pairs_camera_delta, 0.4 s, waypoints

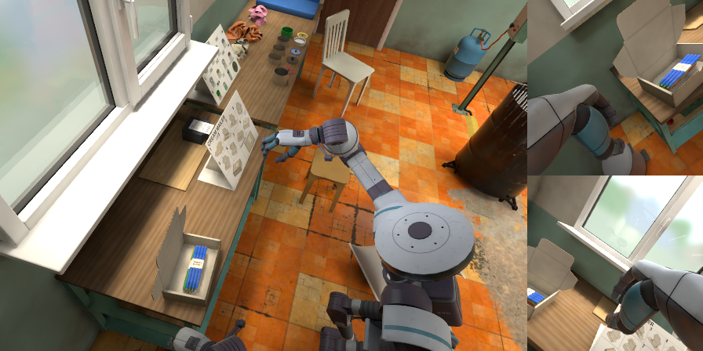R 33 -73 1280, -54 50 68, -84 -41 -36, 31, tips 22 32 153, 30 84 155, 6 84 155. L -223 540 1052, -14 62 77, 92 36 -13, 35, tips 21 -30 153, 29 -85 154, 6 -86 154. Base. Camera 1328, 13 -63 -77

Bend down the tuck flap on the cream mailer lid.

R: position x=+0 y=+0 z=+1 rotation rx=-0.3 ry=+0.0 rz=+0.0 grip=-1 thumb thumb_x=+0 thumb_y=+0 thumb_z=+0 middle middle_x=+0 middle_y=+0 middle_z=+0 | L: position x=+0 y=+0 z=+0 rotation rx=-0.1 ry=-0.2 rz=-0.3 thumb thumb_x=+0 thumb_y=+0 thumb_z=+0 index index_x=+1 index_y=+0 index_z=+0 middle middle_x=+0 middle_y=+0 middle_z=+0 | base forward=-6 left=+37 turn_left=+0.0
